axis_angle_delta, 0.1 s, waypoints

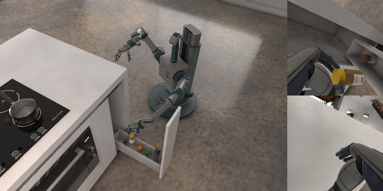R 544 -41 764, 32 32 -89, 95 -6 32, 93, tips 15 -10 122, 21 103 119, 4 105 123, -13 105 119, -28 101 98. L 705 425 407, 39 20 -90, -45 89 1, 33, tips 15 -20 122, 24 -68 123, 6 -69 123, -8 -28 65, -17 -31 57. Camera 1124 1374 2006, -32 -59 -74, -88 48 1

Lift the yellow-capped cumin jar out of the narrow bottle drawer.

right position: 0.0 0.0 0.1
left position: 0.0 0.0 0.0; rotation: -0.87 0.49 -0.07 0.6; gripper: 1.9; thumb: 0.0 -1.1 -0.2; index: -0.1 0.6 -0.1; middle: 0.0 0.6 -0.2; ring: -0.1 -0.1 -0.2; little: 0.0 0.0 0.0
